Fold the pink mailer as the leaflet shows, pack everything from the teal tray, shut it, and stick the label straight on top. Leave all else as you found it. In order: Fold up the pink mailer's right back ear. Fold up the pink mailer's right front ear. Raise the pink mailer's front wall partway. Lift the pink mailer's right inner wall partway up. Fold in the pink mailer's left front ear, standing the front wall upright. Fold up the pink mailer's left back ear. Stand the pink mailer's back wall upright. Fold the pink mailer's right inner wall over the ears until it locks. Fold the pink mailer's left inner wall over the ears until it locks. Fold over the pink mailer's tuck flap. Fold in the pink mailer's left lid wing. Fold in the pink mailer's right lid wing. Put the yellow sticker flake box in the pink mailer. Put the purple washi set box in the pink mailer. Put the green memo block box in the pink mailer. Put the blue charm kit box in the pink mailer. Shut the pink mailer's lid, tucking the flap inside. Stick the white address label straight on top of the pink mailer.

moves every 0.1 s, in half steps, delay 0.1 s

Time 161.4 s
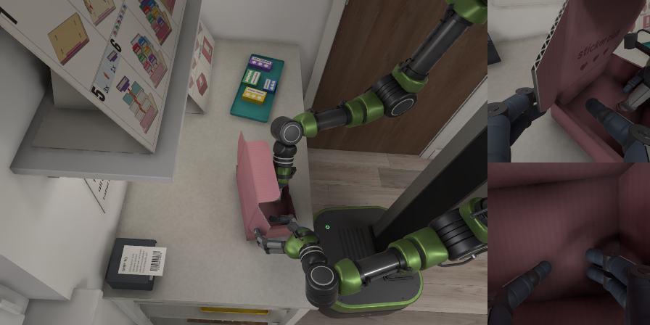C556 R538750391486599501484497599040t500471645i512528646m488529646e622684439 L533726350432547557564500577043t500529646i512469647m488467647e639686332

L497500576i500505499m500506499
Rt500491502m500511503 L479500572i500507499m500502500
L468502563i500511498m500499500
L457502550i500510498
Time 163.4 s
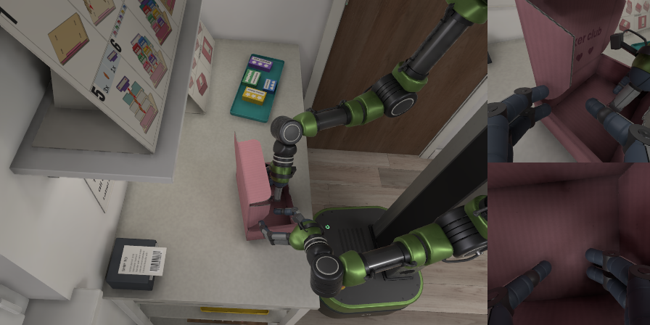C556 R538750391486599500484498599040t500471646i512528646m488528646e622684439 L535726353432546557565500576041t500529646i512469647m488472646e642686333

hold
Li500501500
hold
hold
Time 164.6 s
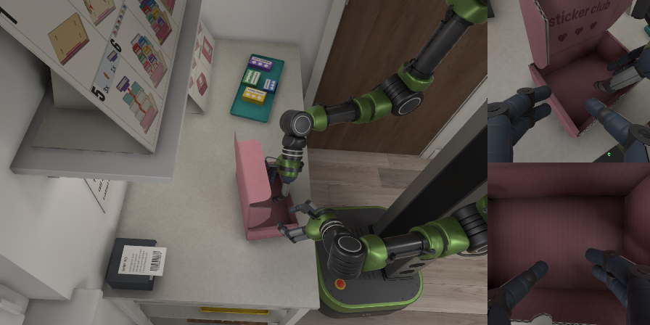C556 R539741388471595486472506596045t500468646i512528646m488533648e630686442 L547723355444572541549489586040t500529646i512472647m488472646e653687337

R497436548486472539500 L511516557490470461500
R493440570490472539500 L500524564490468463500
R491446590494470538500 L487536575489466465500
R490454606498470538500 L476546582487464467500
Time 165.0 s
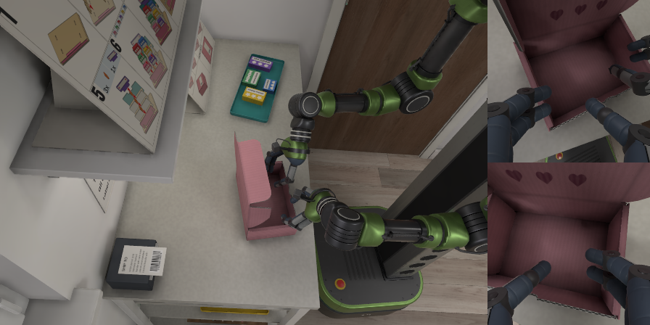C556 R538730395455585473457505590040t500470646i512528646m488528646e638686446 L549726364456586527531486594040t500529646i512472647m488472646e655687337

R487466617501466536500 L465558587487464469500
R482480621501464534500 L458566584485462470500
R473496616499462530500 L458568564483462470500
R464508605494460525500 L463566535483462472500
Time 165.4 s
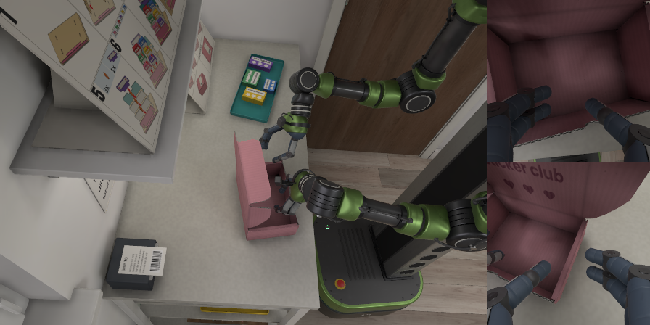C556 R535725414445575463440496580040t500470646i512528646m488528646e642687447 L543736377468594512508490599040t500529646i512472647m488472646e646686338

R452516582488460521500 L475554486483462472500
R440516557480462518500 L489544447485464472500
R427512523474464516500 L499536444490474479500
R418504496471466513500 L504536462
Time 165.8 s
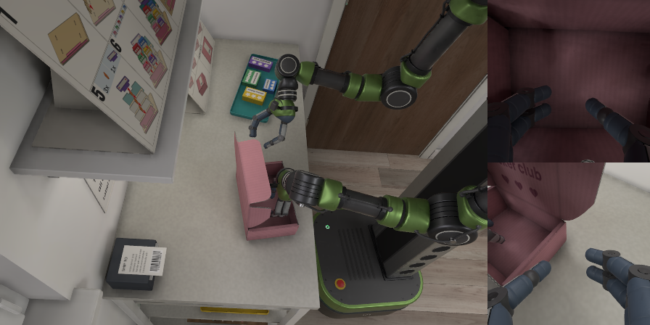C556 R527727426447565445425493565040t500470646i512528646m488528646e630686449 L540745375483599497487500599040t500529646i512472647m488472646e636685340

R409494463467470511500 L504532484
R409486443469474509500 L503530494
R435486449477482506500 L500526498
R465490468 L502522498
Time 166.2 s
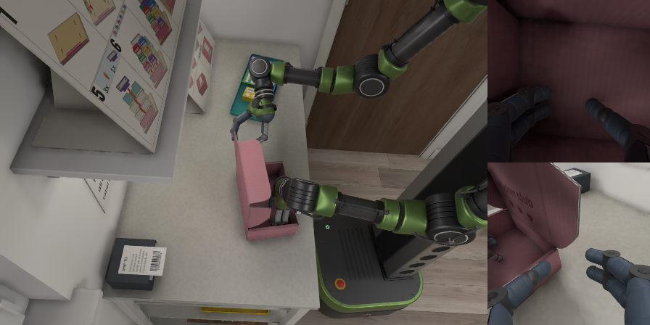C556 R512726420454550427415499552040t500470646i512528646m488528646e608680454 L540750372487599496483502599039t500528646i512472647m488472646e635685340

L502522498t500501500
Lt500502500m500501501
hold
Lt500502501
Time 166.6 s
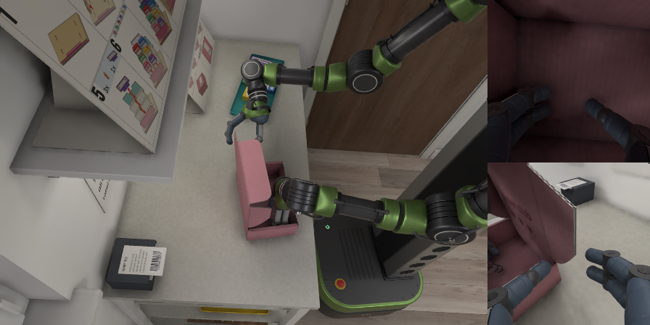C556 R510725418456547424413500550040t500470646i512528646m488528646e601677454 L540750372486599496483502599040t500528645i512472647m488471645e634685340

Lt500502501m500501502
hold
Lt500503502
Lm500502503
R498500498
Lt500504502
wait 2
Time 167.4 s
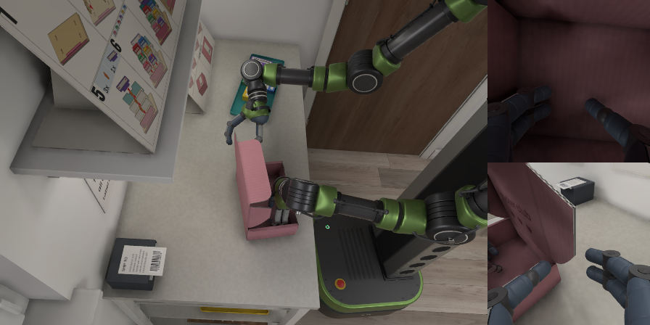C556 R510725418456547424414500550040t500470646i512528646m488528646e601677454 L540750372487599496483502599039t500528646i512472647m488472646e634685340

R507500473 L502520498
R517500451 L502518498t500504501
R534502455
R550500477
